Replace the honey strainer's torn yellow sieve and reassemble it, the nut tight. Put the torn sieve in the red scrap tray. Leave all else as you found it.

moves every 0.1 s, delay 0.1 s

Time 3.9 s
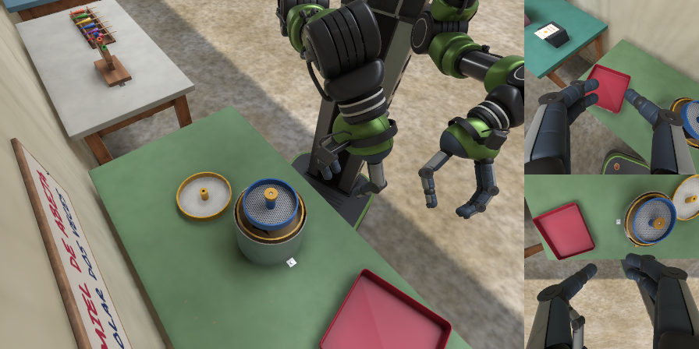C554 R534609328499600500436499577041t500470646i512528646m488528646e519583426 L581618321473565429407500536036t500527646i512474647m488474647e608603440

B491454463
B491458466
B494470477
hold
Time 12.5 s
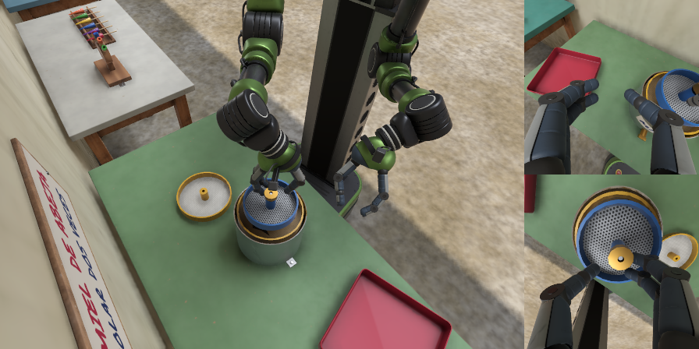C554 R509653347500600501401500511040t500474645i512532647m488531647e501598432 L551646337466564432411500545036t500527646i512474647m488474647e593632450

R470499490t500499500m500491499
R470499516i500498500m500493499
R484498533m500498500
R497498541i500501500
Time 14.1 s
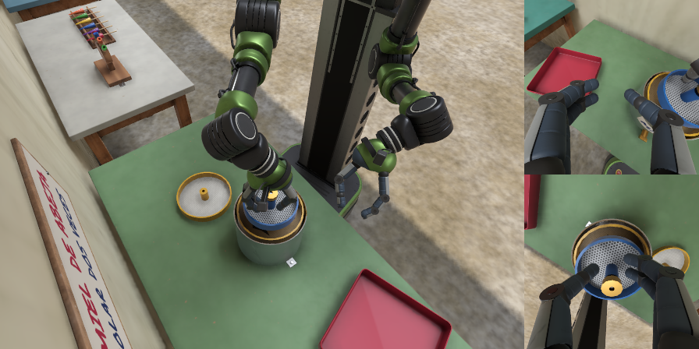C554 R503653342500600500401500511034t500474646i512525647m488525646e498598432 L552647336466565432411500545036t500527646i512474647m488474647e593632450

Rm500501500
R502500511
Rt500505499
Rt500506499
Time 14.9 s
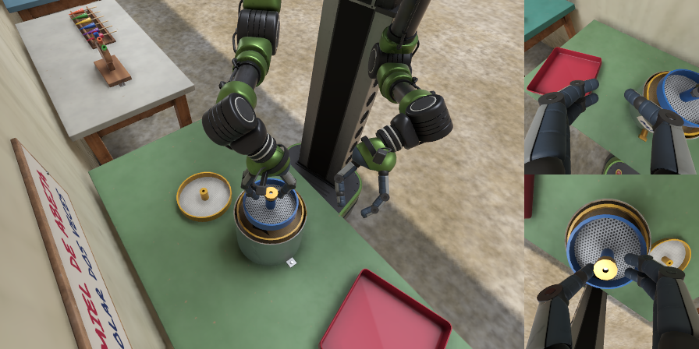C554 R504652349501600500401501510039t500469646i512526647m488526647e499604437 L552646336466564432411500545036t500527646i512474647m488474647e593632450

R515500528t500510498
R531499515t500509498
R527499489t500501500
R511498465t500496501
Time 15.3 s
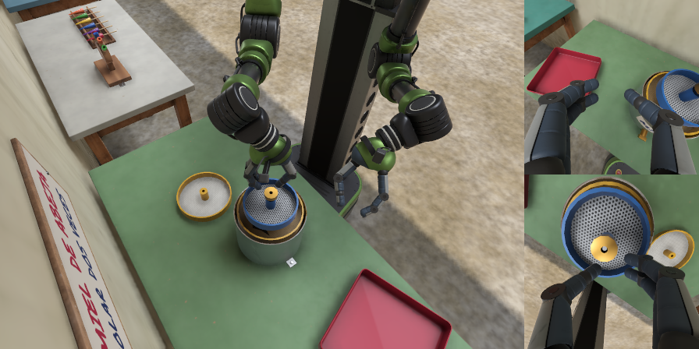C554 R509652356500600500401500511030t500479644i512526647m488526647e502609442 L551646337466564432411500545036t500527646i512474647m488474647e593632450

R500498450t500495501
R495498449t500496501i500492499
R480499471i500490498
R468500498i500496499m500490499
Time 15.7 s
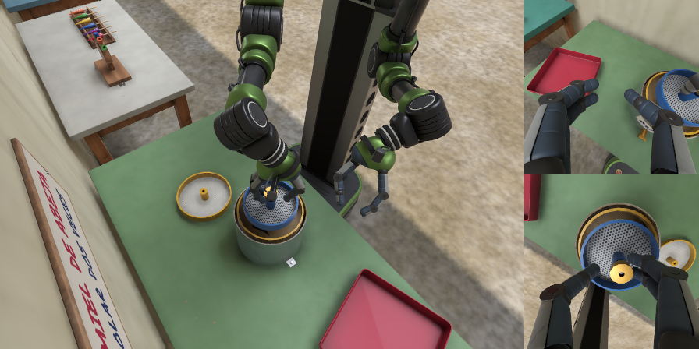C554 R509652342500600501401500511039t500474645i512527647m488532647e500593428 L551646337466564432411500545036t500527646i512474647m488474647e593632450

R473499522i500499500
R489498535m500498500
R499498541i500501500
R504500542m500501500
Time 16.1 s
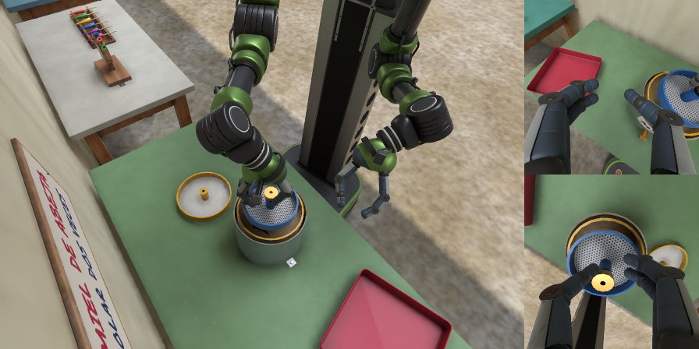C554 R503652346501600499401501511041t500467647i512525646m488525647e498603436 L552646336466564432411500545036t500527646i512474647m488474647e593632450

R518500535t500509498
R532500518t500509498
R528499491t500503499
R512499467
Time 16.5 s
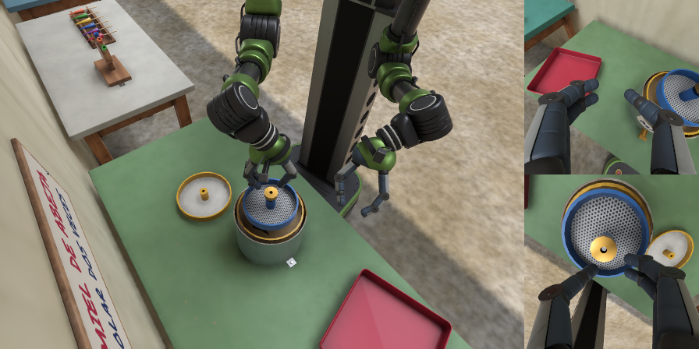C554 R509652356500600499401500511034t500474645i512526646m488526647e502609443 L551646337466564432411500545036t500527646i512474647m488474647e593632450

R501499452t500499501
R497499449
R483499469i500490499
R469499495i500496500m500490499
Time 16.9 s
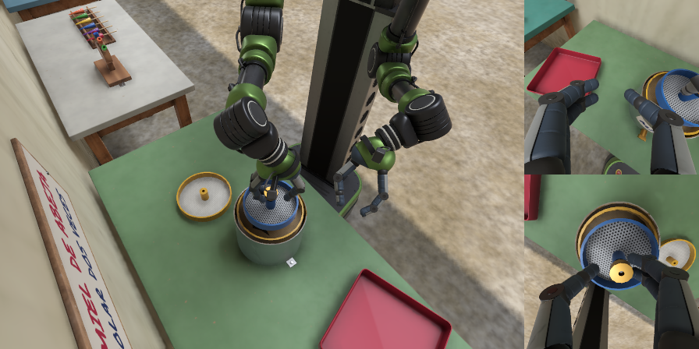C554 R509652342500600501401500511039t500474646i512527646m488533647e501593428 L551646337466564432411500545036t500527646i512474647m488474647e593632450

R472498520i500499500
R487498535m500498500
R498498541
R502500542m500501500
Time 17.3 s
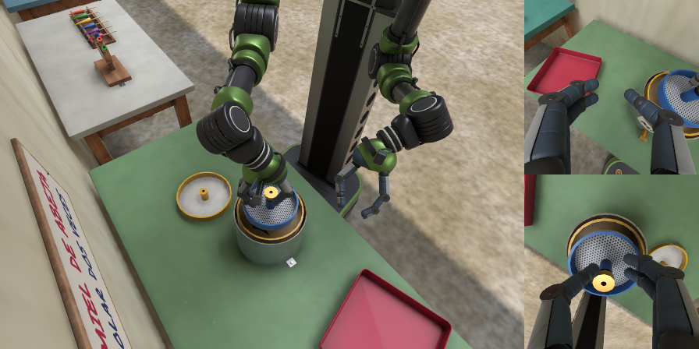C554 R503652346501600499401501511040t500468647i512525646m488525647e498602436 L552646336466564432411500545036t500527646i512474647m488474647e593632450

R516501534t500508498
R531500520t500509498
R530499494t500503499
R514499469t500500501
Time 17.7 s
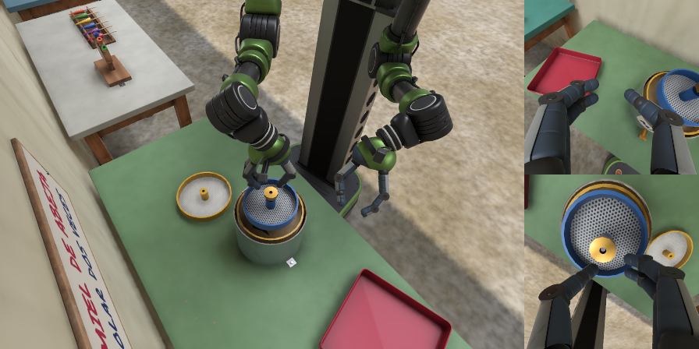C554 R508652356500600499401500511034t500474645i512525646m488526647e502610443 L551646337466564432411500545036t500527646i512474647m488474647e593632450

R501499453t500499500
R497498447t500499500
R484499467i500490499
R470499493i500497500m500490499
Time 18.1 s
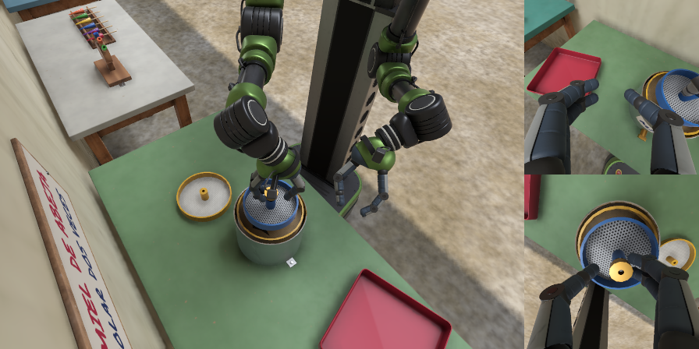C554 R509652342500600500401500511039t500474645i512527647m488533648e501593428 L551646337466564432411500545036t500527646i512474647m488474647e593632450

R471499519
R485498534m500498500
R497498541
R502499542
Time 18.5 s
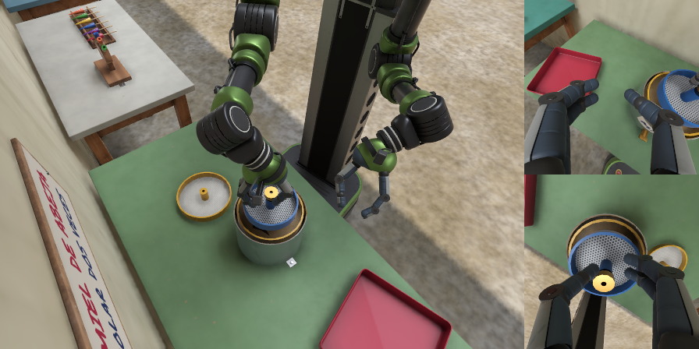C554 R502651346501600499401501511039t500469646i512525647m488525647e498602435 L552646336466564432411500545036t500527646i512474647m488474647e593632450

R515502536t500508499
R531500521t500509499
R529500496t500503500
R511499474
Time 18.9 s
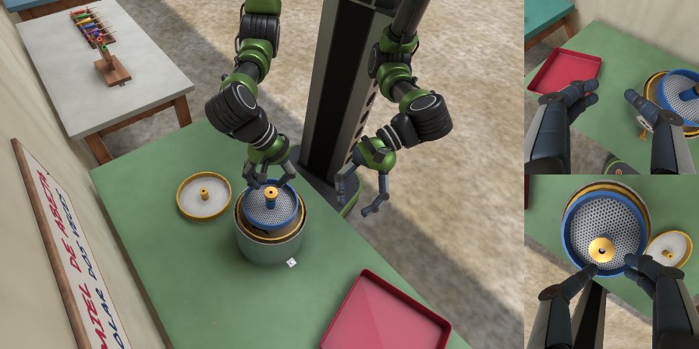C554 R508652356500600499401500511034t500474645i512525647m488525647e502610443 L551646337466564432411500545036t500527646i512474647m488474647e593632450

R494499471t500499500
R487499481
R490500494i500493499
Ri500497499
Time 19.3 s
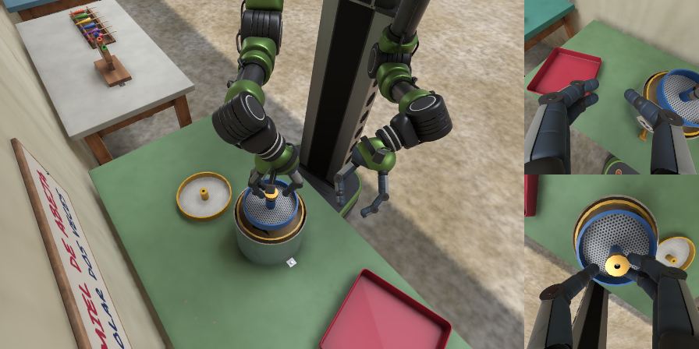C554 R507652348500600500401500511036t500474645i512527647m488525647e500603436 L551646336466564432411500545036t500527646i512474647m488474647e593632450

R498499502
hold
Ri500501500
hold
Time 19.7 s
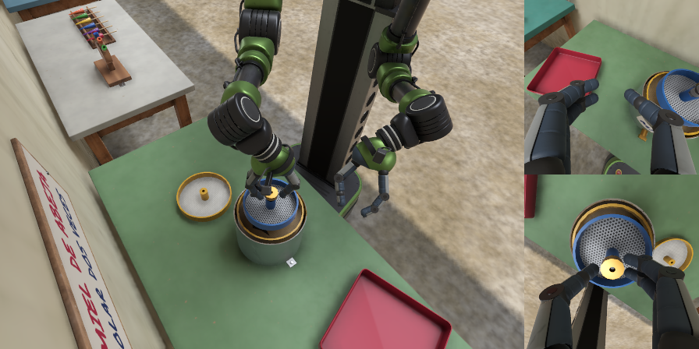C554 R507652348500600500401500511035t500473645i512525646m488525647e500603436 L551646337466564432411500545036t500527646i512474647m488474647e593632450

hold
R500500502t500503500i500497500m500496500
R500501502500499500500t500505500i500496500m500494500
R500501502500498500500i500496500
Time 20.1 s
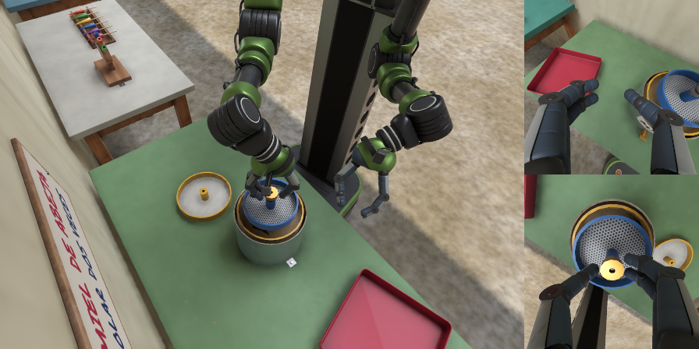C554 R507652348500600500401500511032t500475645i512524646m488524647e500603436 L551646336466564432411500545036t500527646i512474647m488474647e593632450

Rt500505500i500496500m500494500
R500500501t500499500i500496500m500499499
R500500501500499500500t500499500i500496500
R500500502500498500500t500501500i500501500m500498499
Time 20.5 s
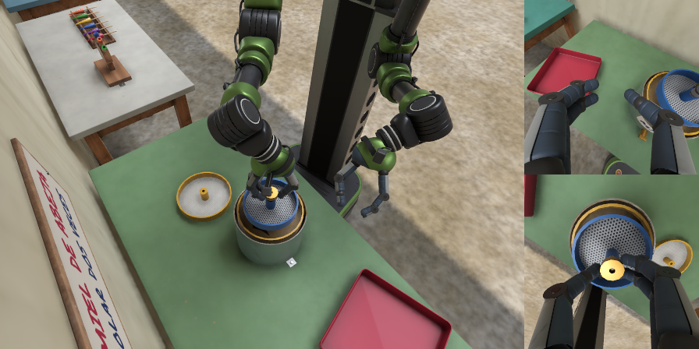C554 R506653348500600500400500509027t500477646i512520646m488521647e500602435 L551646337466564432411500545036t500527646i512474647m488474647e593632450

Rt500507498i500497499m500494499
R500499502t500512497i500494498m500490498
R500498502500499500500i500493498
R500497502i500493498
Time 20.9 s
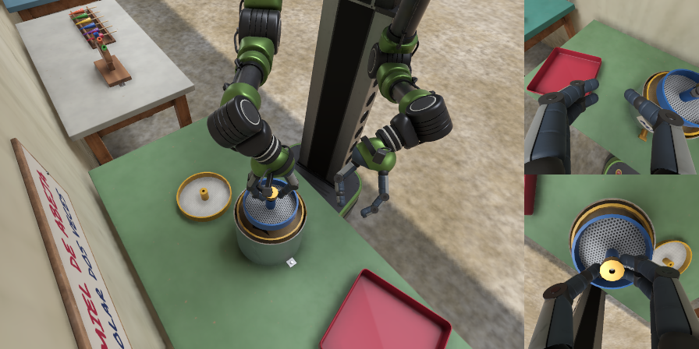C554 R507653348500600500400500507024t500479645i512520646m488520647e500602435 L551646336466564432411500545036t500527646i512474647m488474647e593632450

R500496501499498500500t500509497m500490497
R500496501
hold
R500498502500500500500
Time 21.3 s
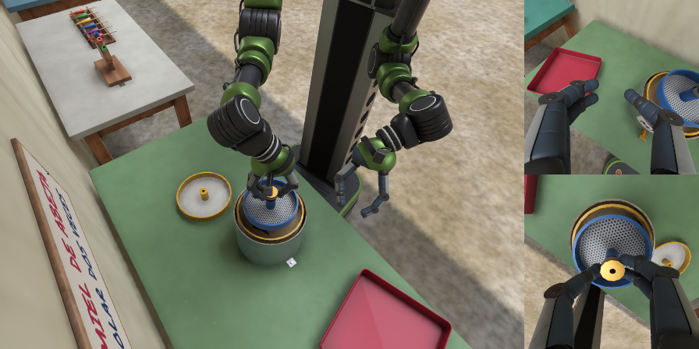C554 R507652348500600500400500505023t500479645i512519646m488520647e500602435 L551646336466564432411500545036t500527646i512474647m488474647e593632450

hold
hold
R500492501
R499485502 L499499502
R495480507499501499500 L492499506500502500500
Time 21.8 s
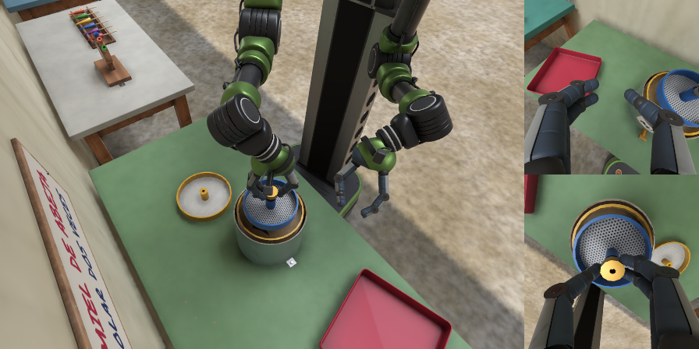C554 R507651348500600500400500505023t500479645i512519646m488520647e500602435 L551646336466564432411500545036t500527646i512474647m488474647e593632450

R490481513498502499500 L483500511500504500500
R483490522496503498500t500510496i500492497m500489496 L469501519500508500500
R476500529494504497500t500512496i500491497m500488496 L457502525500513500500
R467512540491506496500t500513495i500490497m500487495 L447503530501517499500
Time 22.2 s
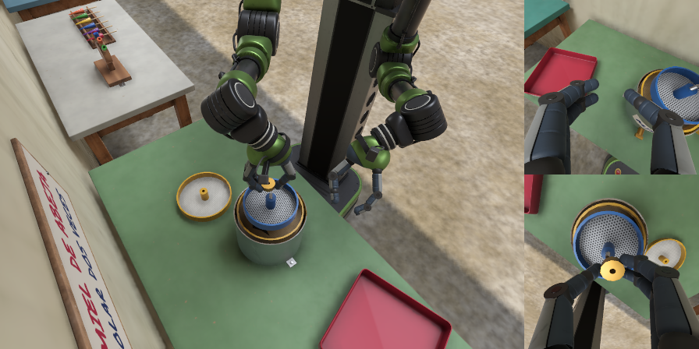C554 R503646352502600497400502508023t500479645i512519646m488520647e498608441 L545647340462565434413500550036t500527646i512474647m488474647e595632451

R460520548488509495500 L444505531501520499500
R456526554485512494500 L449505528501519500500
R454529556483514495500 L457505523501516500500
R454531557481516496500 L466504518501512500500
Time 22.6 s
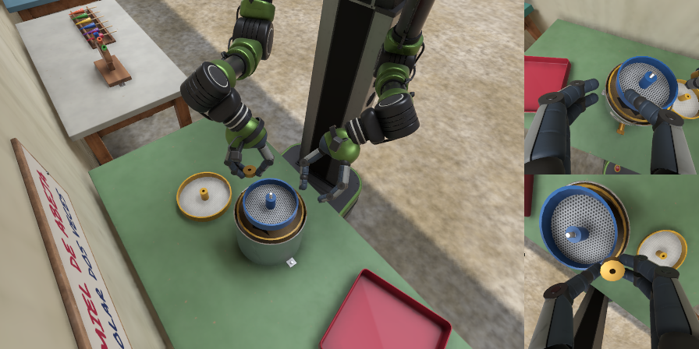C554 R490653367507598482402510517023t500479645i512519646m488520646e494623463 L527649349450566444426501567036t500527646i512474647m488474647e598633447

R455533557480518498500 L472504514501509500500
R456534557479521500500 L475506511500507500500
R457534556480523503500 L477508508500506500500
R457535555481525505500 L480512502
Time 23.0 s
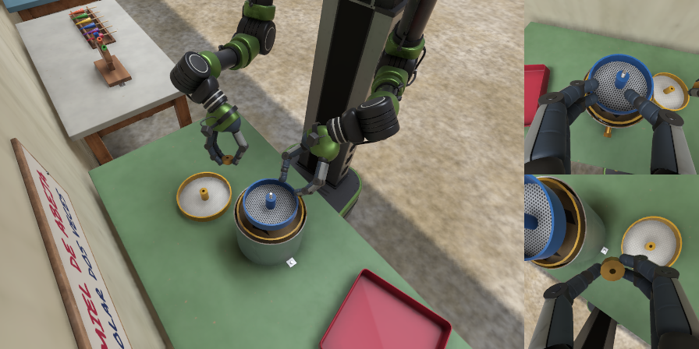C554 R474664385503591459408519535023t500480645i512519646m488520646e500633491 L517650354444566450433500574036t500527646i512474647m488474647e598633444

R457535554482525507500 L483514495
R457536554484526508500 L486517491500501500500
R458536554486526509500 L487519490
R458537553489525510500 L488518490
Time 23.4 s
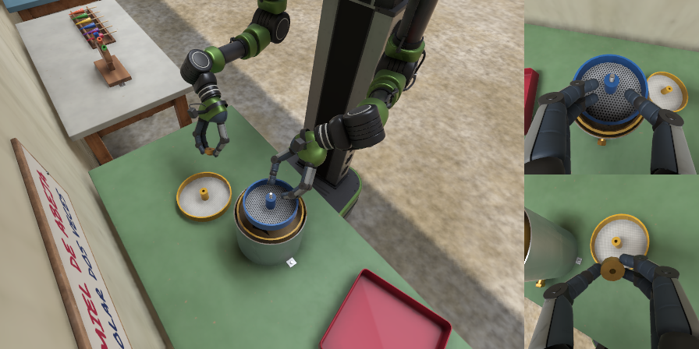C554 R459675403482580443420522556023t500480645i512519646m488520646e514634511 L511655353443566451435500576036t500527646i512474647m488474647e596634440

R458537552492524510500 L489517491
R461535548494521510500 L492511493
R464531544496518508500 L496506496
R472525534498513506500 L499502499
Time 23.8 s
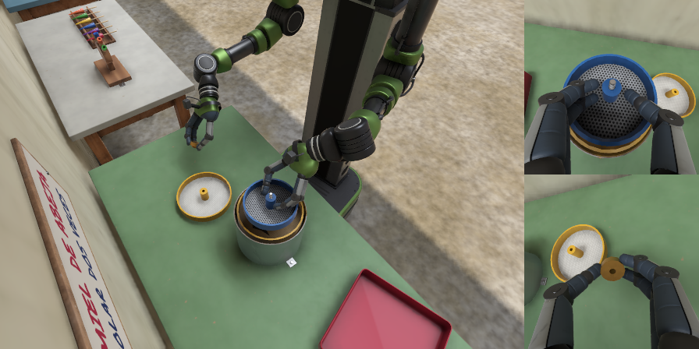C554 R445687419459571443435521573023t500480645i512519646m488520646e523632516 L507661350443566451435500576036t500527646i512474647m488474647e594634437

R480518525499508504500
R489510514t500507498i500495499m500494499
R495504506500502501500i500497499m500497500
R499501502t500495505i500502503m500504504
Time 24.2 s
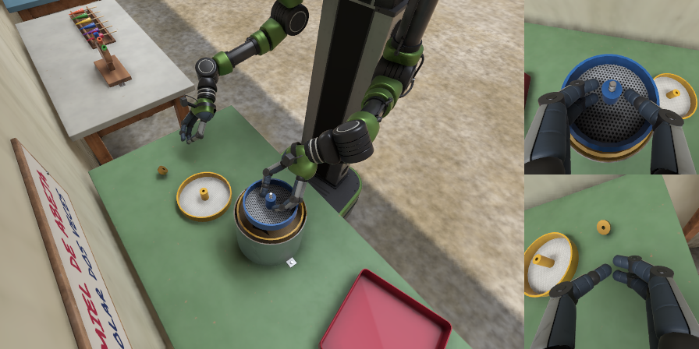C554 R438693428451568446441519578000t500493640i512510643m488507643e525632515 L507661349443566451435500576036t500527646i512474647m488474647e594634437

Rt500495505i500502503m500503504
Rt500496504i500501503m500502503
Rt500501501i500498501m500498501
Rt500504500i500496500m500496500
